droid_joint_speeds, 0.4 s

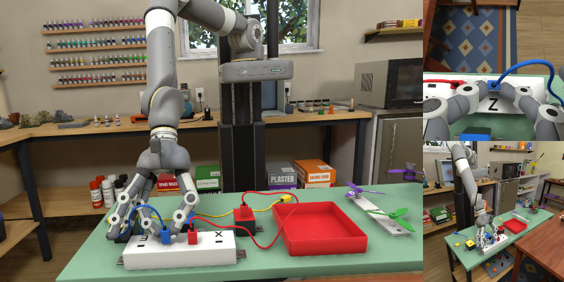R joints 53 71 26 87 -15 -2 64, 706 -323 77, 58 -2 -81, -10 -99 -5, 12, tips 0 -18 175, 30 94 176, 0 17 178, -30 95 176. Torso joints 916. Base. Camera 1178 -261 354, -97 8 -23, 10 99 -6

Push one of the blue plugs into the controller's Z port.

[0.00, 0.00, 0.00, 0.00, 0.00, -0.01, 0.00, 1.00, 0.000, 0.012, -0.007, 0.000, 0.000, 0.000, 0.000, -0.023, -0.015, 0.000, 0.000, 0.000, 0.000, 0.000, 0.000, 0.000]
